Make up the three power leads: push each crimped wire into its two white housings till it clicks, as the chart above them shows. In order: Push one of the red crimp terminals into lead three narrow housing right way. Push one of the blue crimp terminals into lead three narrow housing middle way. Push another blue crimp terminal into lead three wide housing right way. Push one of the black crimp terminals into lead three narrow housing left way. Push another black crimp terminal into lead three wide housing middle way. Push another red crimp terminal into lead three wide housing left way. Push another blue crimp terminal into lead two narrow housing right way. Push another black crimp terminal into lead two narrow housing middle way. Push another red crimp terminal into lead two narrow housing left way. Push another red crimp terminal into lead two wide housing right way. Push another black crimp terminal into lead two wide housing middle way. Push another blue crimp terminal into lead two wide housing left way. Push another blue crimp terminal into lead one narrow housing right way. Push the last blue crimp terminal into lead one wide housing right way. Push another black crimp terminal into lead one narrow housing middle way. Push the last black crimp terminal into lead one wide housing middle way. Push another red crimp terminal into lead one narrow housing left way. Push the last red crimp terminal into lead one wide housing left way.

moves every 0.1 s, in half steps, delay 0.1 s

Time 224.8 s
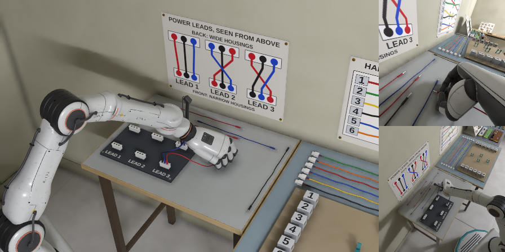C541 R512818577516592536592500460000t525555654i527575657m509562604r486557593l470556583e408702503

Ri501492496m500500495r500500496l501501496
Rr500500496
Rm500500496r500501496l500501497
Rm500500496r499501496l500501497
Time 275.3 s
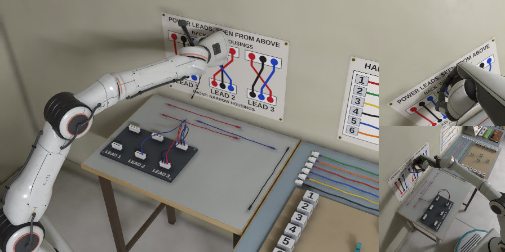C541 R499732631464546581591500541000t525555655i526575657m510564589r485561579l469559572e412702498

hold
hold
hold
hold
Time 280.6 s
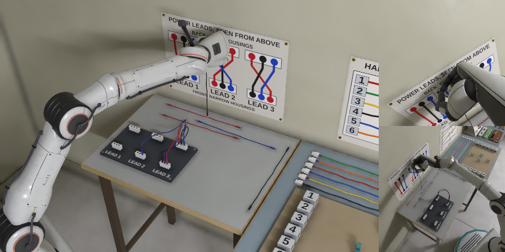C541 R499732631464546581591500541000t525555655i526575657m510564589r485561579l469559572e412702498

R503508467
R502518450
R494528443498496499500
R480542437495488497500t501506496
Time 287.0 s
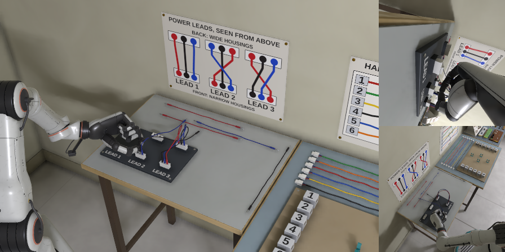C541 R442802574582535454549500587000t525555655i527575657m510564589r485561579l469559572e371694509

hold
hold
Rt502510495i502492496
Rt502511494i502490495
R501500498t502512494
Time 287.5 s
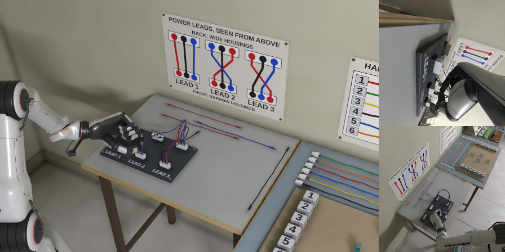C541 R442802574582535454549500587000t525555655i526575657m510564589r485561579l469559572e371694509

hold
R499502497t502514492i502488493
Rt503516491i503486492
R499500497t503518490i503484490
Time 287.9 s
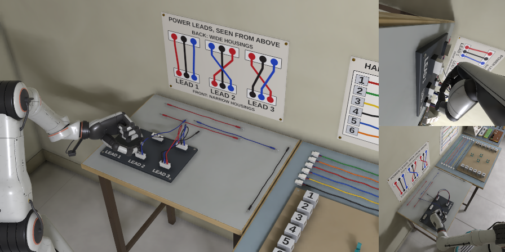C541 R442802574582535454549500587000t525555655i526575658m510564589r485561579l469559572e371694509

Rt504521488i504481488
R500500496t504523486i504479486
Rt504523485i504478485
hold
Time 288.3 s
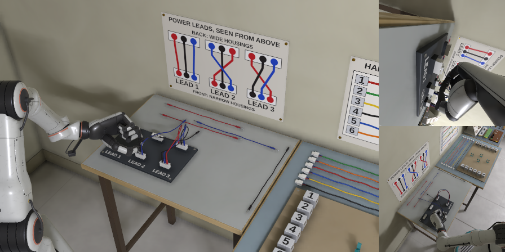C541 R442802574582535454549500587000t525555655i527575658m510564589r485561579l469559572e371694509

Rt504523486i504479486m500500499
Rt504519489i504483489r500501499l500500499
R501500498t504521487i504480487
R501502498503500499500
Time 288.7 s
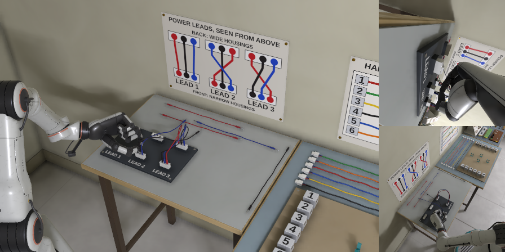C541 R442802574582535454549500587000t525555655i526575658m510564588r486561579l469559572e371694509

R501502498504500498500
R499504497t504523485i504478485l501500501
R498506496501500498500
R499506495504500498500
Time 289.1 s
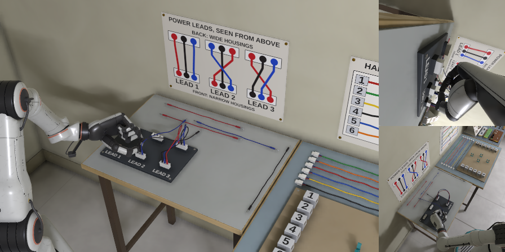C541 R442802574582535454549498587000t525555655i527575658m510564588r486562579l469559572e371695509

R499504495
R500504496503500499500
R502506497501500498500
R502506497
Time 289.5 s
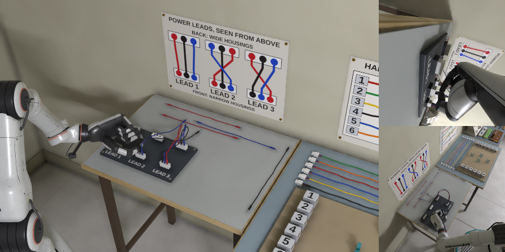C541 R441803574582535455549495587000t525555655i527575658m510564588r486562579l469559572e371695510

R502508497
R501508494
R500508493
R501510491
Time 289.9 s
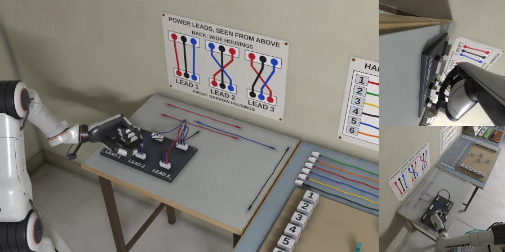C541 R441803574583534455549495587000t524556655i527575658m510564588r486562579l469559572e371695510

R501510491
R501510494
R501512494
R503512495
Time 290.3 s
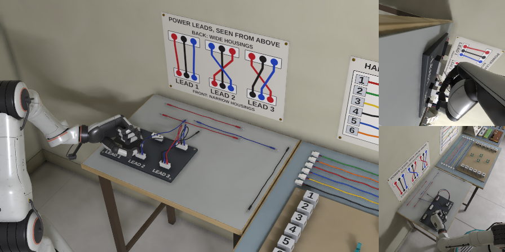C541 R441804574583534455549495587000t523556655i527575658m510564588r486562579l469559572e371696511

hold
R501510494
R500512493
R501512491
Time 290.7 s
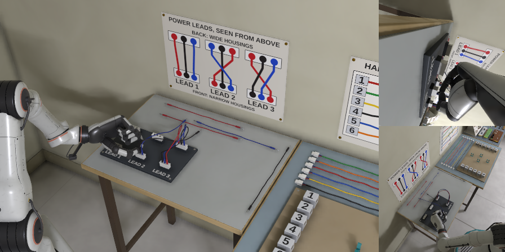C541 R441804574583534455549495587000t523556655i527575657m510564588r486562579l469559572e371696511

R501512491
hold
R501508494t507523486
hold
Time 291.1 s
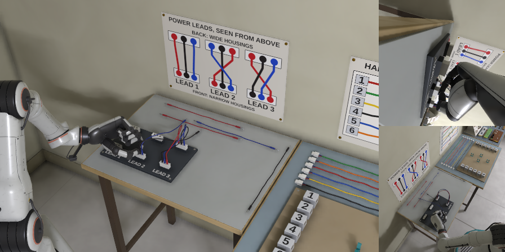C541 R441805574583534455549495587000t523556655i527575657m510564588r486562579l469559572e371696512

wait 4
R501506494t505514492i502486492
R501504494t501503499i500497499
Rt500499500i500501500l500500501
R501502494t499498500i499502500l500500501
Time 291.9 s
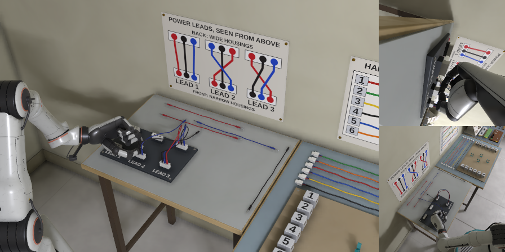C541 R441805574583534455549495587000t523556655i528575658m510564588r486562579l469559572e371696512

Rt500497500i500502500l501500500
R501498494t500496500i499503500l501500500
R502496497t501493500i499509500m500499505r500498503l501498503
Rt501494500i498511499m500497510r500498505l500499505
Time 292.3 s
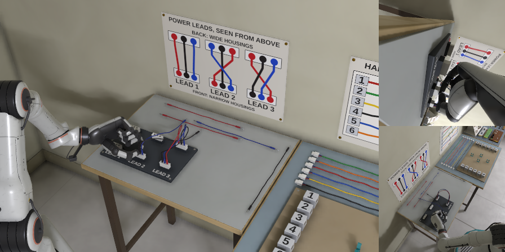C541 R441805573583534455549495587000t522553655i527578657m510564588r486562579l468559572e371696511

R497496501t501497500i498508499m499498512r500497510l501497508
R492494502i499501500m499499510r500499506
R486484508t501500500i500498500m500500503r500500505l501500504
R483476518502500501500m500500503r500500503l501500502
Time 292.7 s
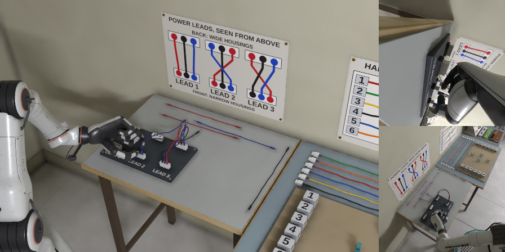C541 R441805574583534455549495587006t524548655i525588657m509561601r486558588l469556580e370696511

R491470534505500508500m500501503r500500503l501500502
R504468551510500518500r500500503l500500502
R521472559516500531500r500499502l500500502
R532480559522500541500r500499502
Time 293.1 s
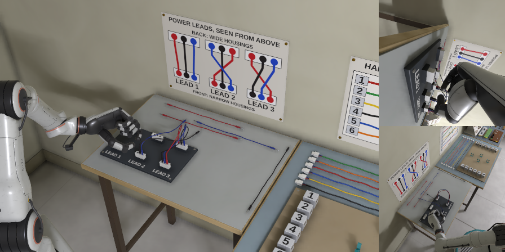C541 R439799581580541456549495587005t524547655i525586657m509562604r486559592l469556583e370694509

R537484555526498546500l501499501
R537486550528498547500r500499501
R538488546530498548500
R536490545530498548500
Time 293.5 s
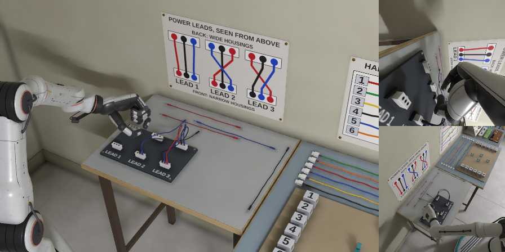C541 R445798594562570465551498586005t524547655i525586657m509562605r486557594l470556585e376691503

R533492538528498543500
R532492536526500539500
R529492534524500538500
R528492531522498534500
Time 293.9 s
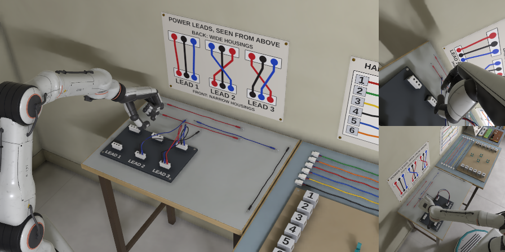C541 R451798605536591479552499586005t524547655i525586657m509562605r486557594l470555585e382691500

R527494528519500530500
R527496528520500528500
R527496528519500530500
R529496529519500530500
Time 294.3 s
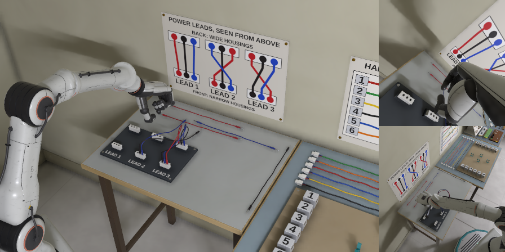C541 R456798613513599493552500586005t524547655i525586657m509562605r486557594l470555585e389694502

R533496538521500531500
R541496552522500534500
R544496559518500529500
R540496554511500516500
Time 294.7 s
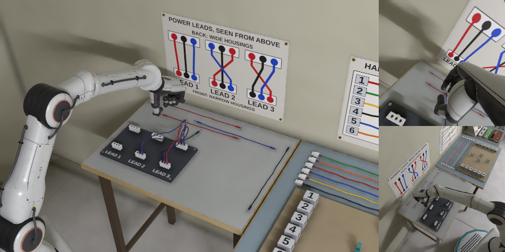C541 R462797623489599506551501586005t524547655i525586657m509562605r486557594l470555585e400701508

R525496536
R511496513
R503498502
hold
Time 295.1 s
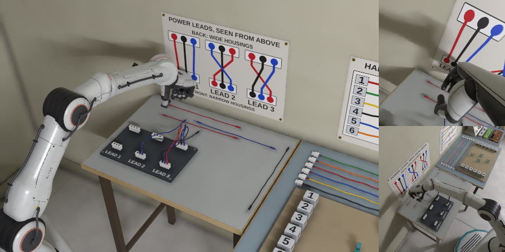C541 R467796632482598510551501586005t524547655i525586657m509562605r486557594l470555585e406709514

R499500497
hold
hold
hold
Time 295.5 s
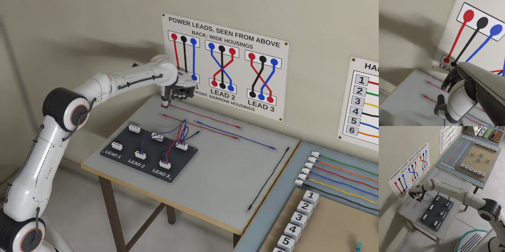C541 R467796632483598510551500586005t524547655i525586657m509562605r486557594l470555585e406708514

R491522504505500508500
R479544511510498515500
R476560513513498522500
R477556514514500523500
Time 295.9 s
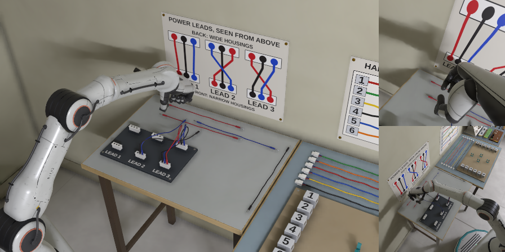C541 R464803634475596514550500586005t524547655i525586657m509562605r486557594l470555585e407710515

R482554510510500515500
R487550506505500508500
R492538502
R497528498
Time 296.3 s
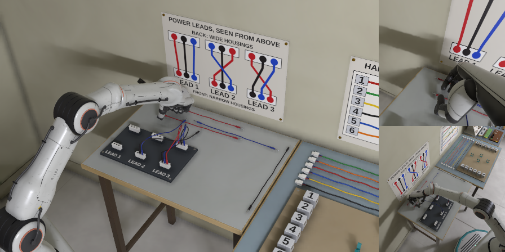C541 R460814637466592519550501586005t524547655i525586657m509562605r486557594l470555585e411716518

R499514497503500499500
R499508497
hold
R499502497
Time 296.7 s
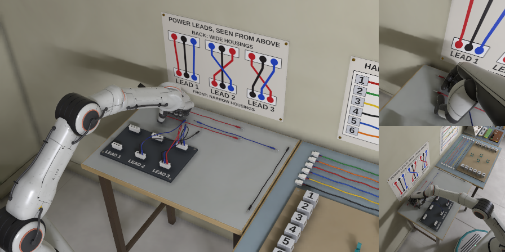C541 R460818637466592520550500587005t524548654i525586657m509562605r486557594l470555585e412717519

hold
hold
Ri500499500
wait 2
Rt500504500i501495500
hold
Ri500495500
R498500499t499503500i500495500
Ri500495500
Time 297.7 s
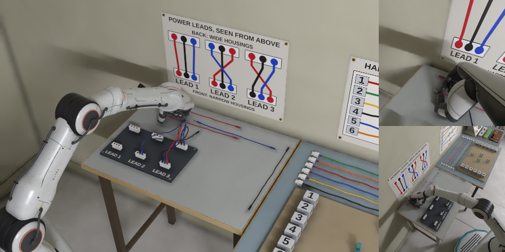C541 R460818637466592520550500586000t525551654i526581657m509562605r486557594l470555585e412717519

Rt499503500i500495500
Rt500503500i501495500
Rt500504501
hold
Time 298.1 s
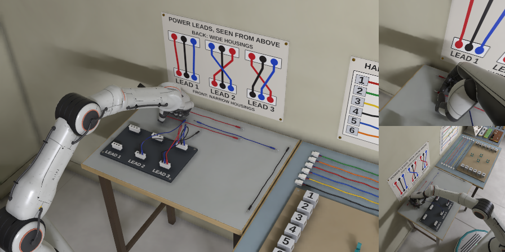C541 R460818637466592520550500586000t525554654i526576657m509562605r486557594l470555585e412717519

Rt500501500i500498499
Rt500503498i500495497m500500497r500501497l500501497
R499500497t500506496i501492495m500500495r500500496l501500496
Rt501507496r500500496l501501496
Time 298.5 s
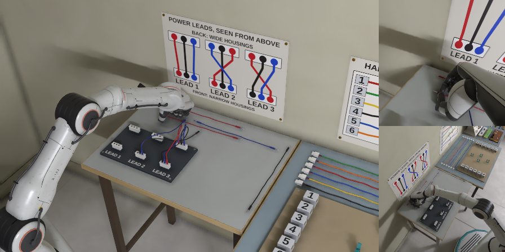C541 R460818637466592520550500586000t525555655i526575657m509562604r486557593l470556584e412717519

Rt501508496i502492495m500500495r500500496l501501496
Rt501507497i502492496m500500496r500500496
Rt501508496m500500496r500501496l500501497
Rt500507497m500500496r500501496l500501497
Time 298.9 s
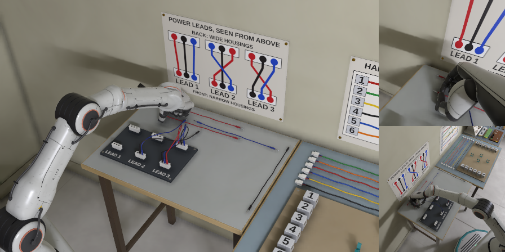C541 R460818637466592520550500586000t525555654i527574657m509562598r486557587l470557579e412717519

R495492501t500509496i501491495m500500496r500501496l500501497
R487480506503498499500m500500496r500501496l500501497
R477466512504496498500t501508496i501493496m500501496r499501497l500501497
R466456517505494496500t500505498i500496498m500501497r499501497
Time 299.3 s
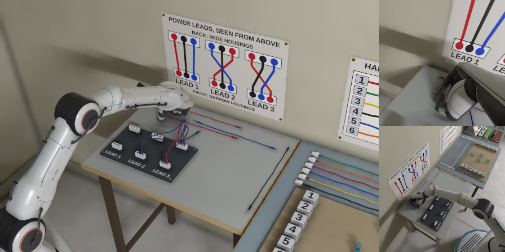C541 R459816638466592520550499587000t525554655i527574657m509562593r486558583l469558575e411716519

R453448528505492496500m500501498r499502498
R442442538507490497500m500501499
R430438547507488500500r500502499
R423434552509488505500
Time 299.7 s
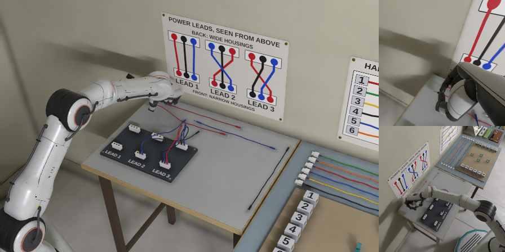C541 R449806644468592522545494589000t524554655i526574657m509564589r485560580l469559573e406712519

R423426552510490515500
R437412546511494525500t501505497
R456398534510496534500t501506497i501495497
R472388523511498539500t501507496i501494496
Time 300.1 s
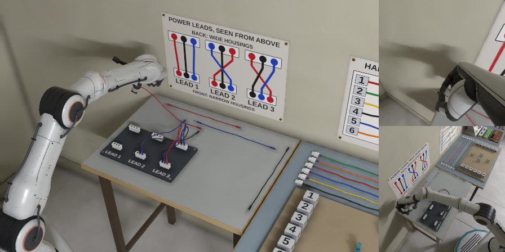C541 R433790656458587525539493592000t524554655i526574657m509564589r486561579l469559573e401712521

R487382513511498539500t501508496i501493496
R497374505510498538500t502509495i502492495
R508386484506500534500t502510495i502491495
R516402454503504530500
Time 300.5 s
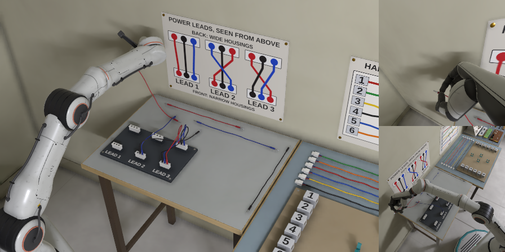C541 R427764661435570529539497592000t524555655i527574657m509564589r486561579l469559573e405715522

R522442425497508524500
R525502403488510521500
R526550394481510519500
R528568391478512517500
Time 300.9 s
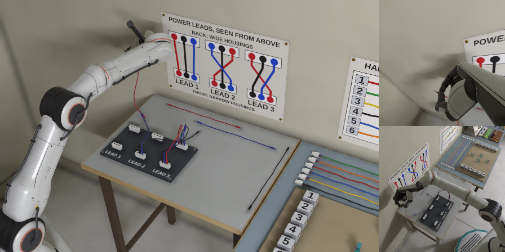C541 R430752647426559532544507589000t525555655i527574657m509564589r486561579l469559573e404706512

R522564397471508506500
R516554411458500484500
R509544426450494467500
R506534439446492458500
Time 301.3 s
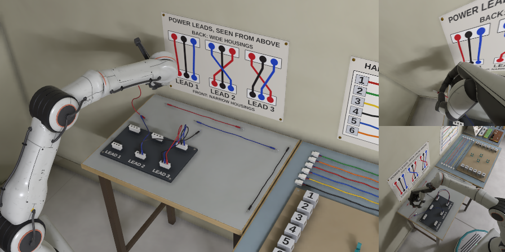C541 R435765625426563525550527582000t525555655i527574657m509564589r486561579l469559573e402698502

R506526448447494452500
R503522455451494450500
R500522458455496447500
R499524460456496446500
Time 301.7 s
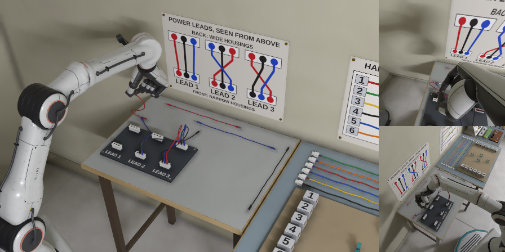C541 R437773612450587495559538572000t525555655i527574657m509564589r486561579l469559573e395696502

R497522459458494442500
R496522460461494441500
R495522462465492442500
R495526462466488440500
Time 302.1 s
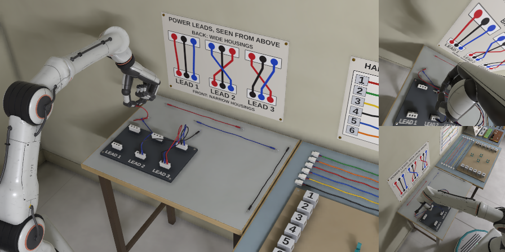C541 R439779602488594468572531562000t525555655i527574657m509564589r486561579l469559573e386694504

R495528462469484439500
R493530461470480440500
R492532458474476442500
R492536455474472442500
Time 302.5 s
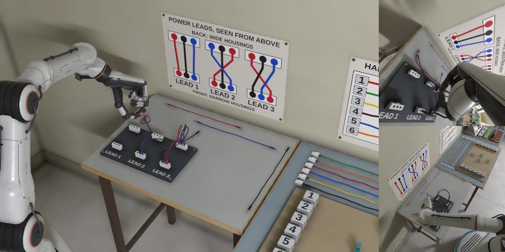C541 R440784593532580450575511565000t525555655i527574657m509564589r486561579l469559573e377693505

R491540453474466447500
R490546447473462451500
R490546447478468463500
R491544453481478477500
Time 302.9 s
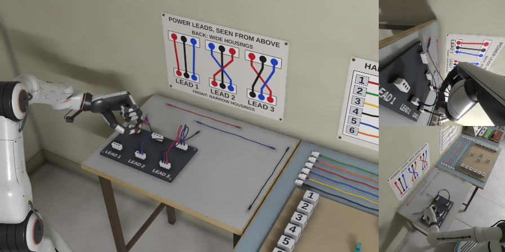C541 R440791584571550451558497581000t525555655i527574657m509564589r486561579l469559573e371692504

R494532466487488490500
R499516483492496498500
hold
Rt502509495i501493497
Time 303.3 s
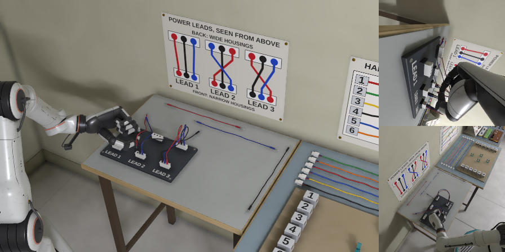C541 R439797577581538456548500588000t525555655i527574657m509564589r486561579l469559573e370692505

Rt501506496i500496498l500501499
Rt501505497i500497499
hold
Rl501499500
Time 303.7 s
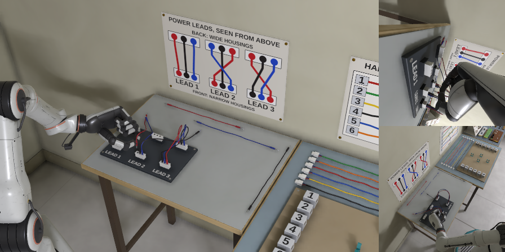C541 R439797577581538455549500587000t525554655i527574657m509564589r486561579l468560572e370693505

hold
hold
R500500496501500498500
R501504494499500495500
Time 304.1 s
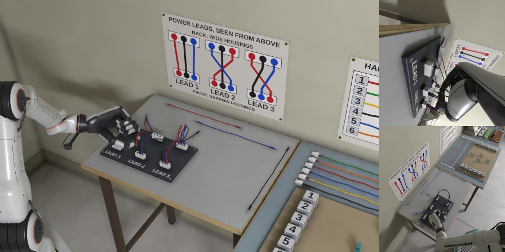C541 R439797577581538455549500587000t525554655i527574657m509564589r486561579l469559572e370693505

R502508492497500493500
R502510492
R501508494
R500506496
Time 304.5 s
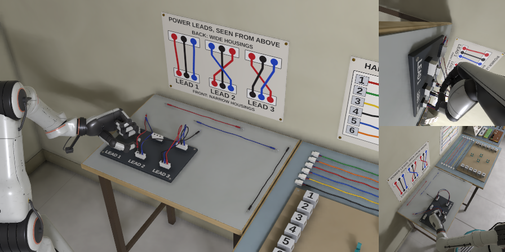C541 R440799576582535454549500587000t525554655i527574657m509564589r486561579l469559572e370694507

R499504497
R499504497
R501504498
R501504498
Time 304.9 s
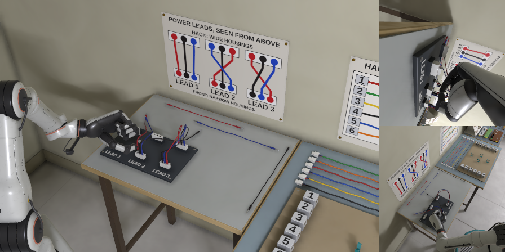C541 R440800576582534454549500587000t525554655i527574657m509564589r486561579l469559572e370694508

hold
R499502497
R499504497
hold
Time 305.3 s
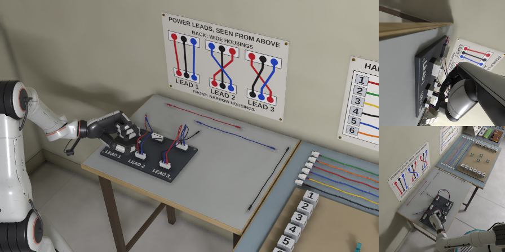C541 R440801576582534454549500587000t525554655i527574657m509564589r486561579l469559572e370695509

R501502498
R501502498
R499502497t502506496
R499498497t502507496i501496498
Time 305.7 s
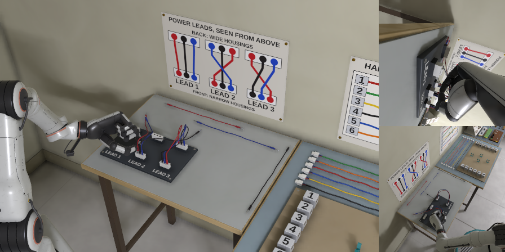C541 R440802576582534454549500587000t524554655i526574657m509564589r486561579l469559572e370695510

hold
R501498498
hold
hold
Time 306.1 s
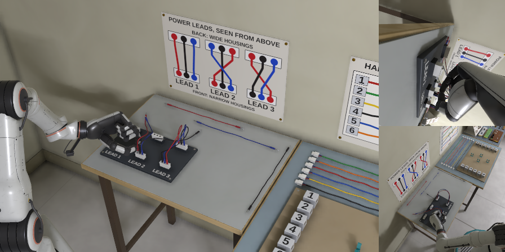C541 R440802576582534454549500587000t525554654i527574657m509564589r486561579l469559572e370695509

hold
Rt502509495i501493496l500500501
Rt502512494i501491495
R501500498
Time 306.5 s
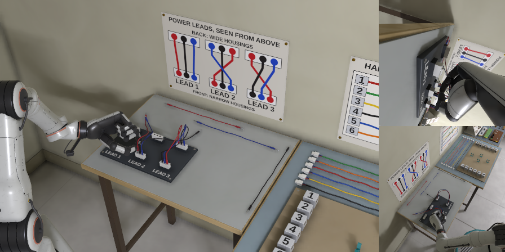C541 R440802576582534454549500587000t525554655i527574657m509564589r486561579l469559572e370695509

Ri502491495l501500500
Rt503513493i502490494
R499502497t503515492i503487493
Rt503518490i503485491
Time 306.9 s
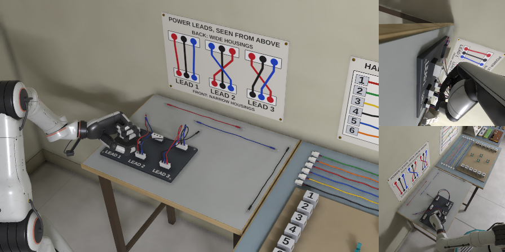C541 R440802576582534454549500587000t524555655i526574657m509564589r486561579l469559572e370695509

R499500497t503519489i502483489
Rt504520488i500480486
R499498497t506522486i503477484
Rt506521487i504480487
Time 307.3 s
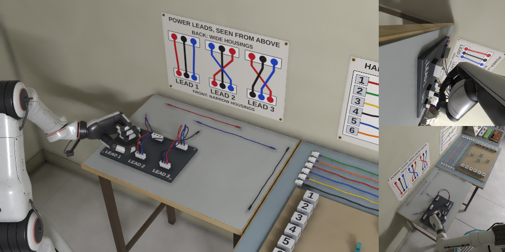C541 R440802576582535454549500587000t523555654i526575658m509564589r486561579l469559572e370695510

Rt505517490i503484490m500500499r500501499l500501499
Rt505513492i502488493m500501498r499501498l500501498
Rt504511493i501490494l500501499
R501500498l501500500
